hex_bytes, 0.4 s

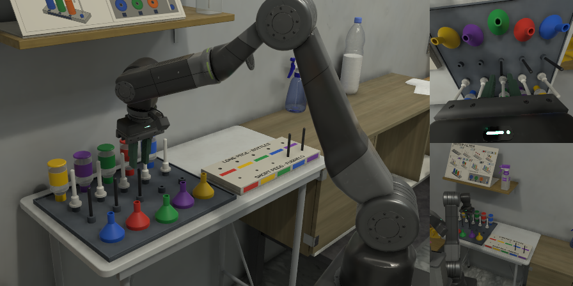R -176 517 1099, -10 99 10, -71 0 -71, 26. Base. Camera 641, 1 39 92, 100 -2 0

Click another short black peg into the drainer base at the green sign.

8287FDA1F800800800C44800800800
